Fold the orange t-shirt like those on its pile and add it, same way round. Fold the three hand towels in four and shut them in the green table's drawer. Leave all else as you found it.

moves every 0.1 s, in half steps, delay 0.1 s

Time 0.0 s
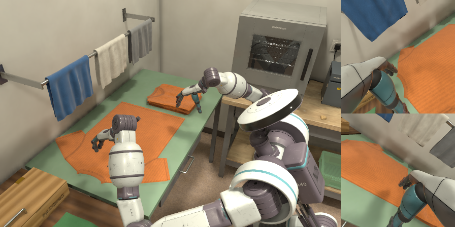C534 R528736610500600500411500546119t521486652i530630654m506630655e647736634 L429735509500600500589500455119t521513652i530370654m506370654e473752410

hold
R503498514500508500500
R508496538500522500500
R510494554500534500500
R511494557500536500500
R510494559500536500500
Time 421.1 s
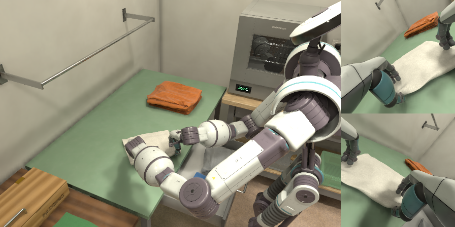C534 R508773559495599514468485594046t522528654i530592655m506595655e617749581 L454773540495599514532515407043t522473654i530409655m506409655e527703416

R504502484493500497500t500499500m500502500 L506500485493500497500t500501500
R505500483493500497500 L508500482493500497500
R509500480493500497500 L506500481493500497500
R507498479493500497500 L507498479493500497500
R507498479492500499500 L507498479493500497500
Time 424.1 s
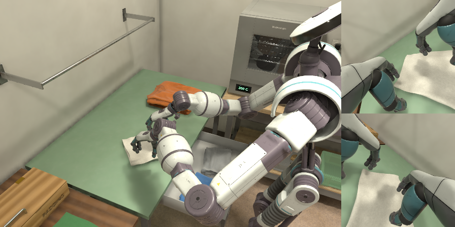C534 R484758578498600501402498518071t522512653i530603655m506603654e614735612 L470758536498600502590503456071t521488653i530396654m506396655e532707413

R466506518497466501500 L515508526497474501500e496524544
R467506516499466502500 L515506526498474499500
R470510515500468500500 L513508525500474500500
R471510516497468501500 L511508526500476500500
R472510514497470501500 L511510526498478499500
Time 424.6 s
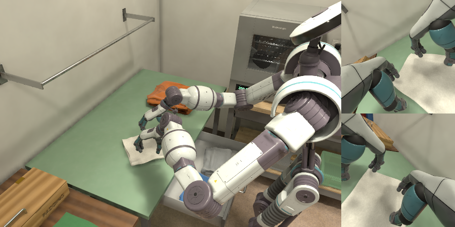C534 R475759583498600501401498487071t522512653i530603655m506603654e608727619 L473759542498600501598502480071t521488653i530396654m506396655e532714424

R475510513499472502500 L511510526497478501500
R475510509500472500500 L509510525497478501500
R480512507498474499500 L507510525498480499500
R480508507498476499500 L505510524500480500500
R482510507500478500500 L506510522499482502500
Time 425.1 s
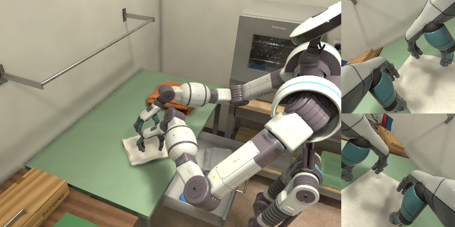C534 R468762586498600499408498461071t522512653i530603655m506603654e602721622 L476762549498600500600502500071t521488653i530396654m506396655e533720437

R484508506500480500500 L507510520499484502500
R490506502500488500500
hold
L500500500
hold
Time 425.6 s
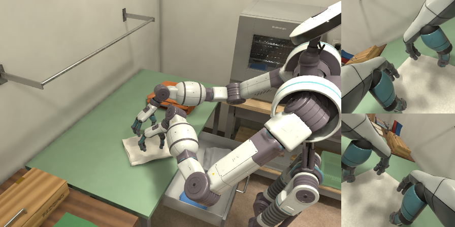C534 R465764587499600499414498449071t522512653i530603655m506603654e597718621 L477764553498600500599502511071t521488653i530396654m506396655e534723444

hold
hold
L499502502
hold
hold
hold
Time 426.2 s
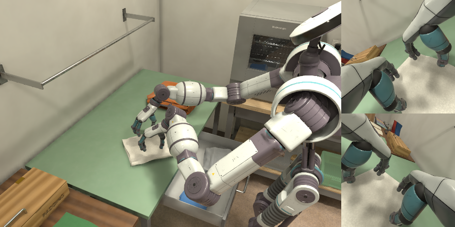C534 R465764587499600499414498449071t522512653i530603655m506603654e597718621 L477764553498600500599502511071t521488653i530396654m506396655e534723444

R506498501500508500500t500504500i500497500m500497500 L497498492500506500500t500496500i500504500m500504500e493490486
R513496499500518500500t500508500i500493500m500493500 L495496485500512500500t500493500i500508500m500507500
R518496499500522500500t500511500i500490500m500490500 L493496480500518500500t500490500i500510500m500510500
R520496498500524500500t500511500i500489500m500489500 L493496480500520500500t500489500i500511500m500511500
R520496500500526500500t500510500i500489500m500489500 L491496481501520498500t500490500i500511500m500511500
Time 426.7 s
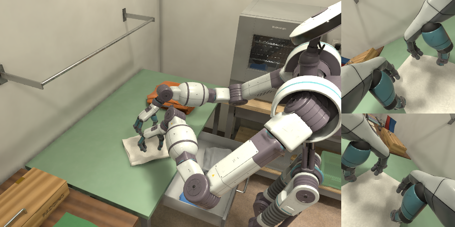C534 R467763587499600499409498458057t522519653i530597655m506597654e601720622 L476763550498600500600502503058t521481653i530404654m506403655e533721439

R522496499500528500500t500508500i500495500m500495500 L489496480501522498500t500491500i500504500m500505500
R523496497500530500500t500502500i500495500m500495500 L487496479500524500500t500497500i500504500m500505500
R526496496500530500500t499502500 L487496479500524500500t500497500
R527498492500532500500t500501500m500499500 L487496479502524501500t501496499i500504500m500503499
R530498491502534501500t500509498i500493498m500497499 L484496480503526499500t500499500i500501500m500501500e494472458
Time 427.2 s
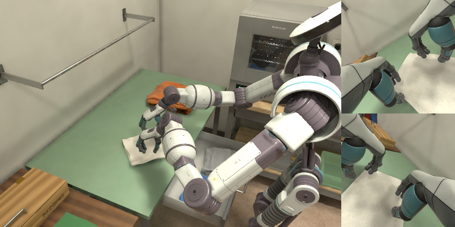C534 R474762586498600499401498484037t522529653i529586655m506586655e608726621 L473762545498600500598502482036t521471654i530414654m506414655e532716429

R531498489502534501500t500502500i501500500m500499500 L482496481501526498500t500499500e493470460
R531498487501534498500i500501500 L481496483500526500500e493470465
R532500485501536498500 L483500484502528501500
R535500484501538498500m500501500 L480500485503530499500
R536500483501538498500 L479498487503528499500
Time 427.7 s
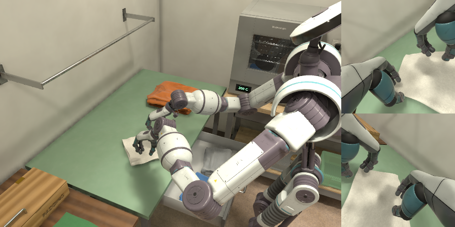C534 R483761583498600500402498519033t521532653i530584654m506585654e615733616 L468762540498600500590502456033t521469653i530415654m506415655e530709419

R535500480503538499500e511524468 L479498489501528498500
R534502477503538499500e508524466 L480500491500528500500
R534504477501538498500 L479502493502530501500
R534504475501536498500 L480504496503530499500
R533502473503536499500 L479500498501528498500
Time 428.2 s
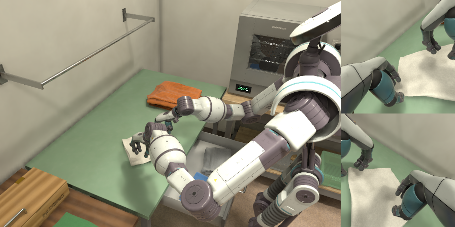C534 R492762578498600500415498552033t521531653i530584654m506585654e618741606 L463762538498600501575502434033t521469653i530415654m506415655e528703414

R532502470503536499500 L481502498501526498500
R530506471502536496500 L484504502502526501500
R528506470501534498500 L486504503502526501500
R526506470501534498500 L485504505500526500500
R524506469502532496500e489510454 L485502505501524498500
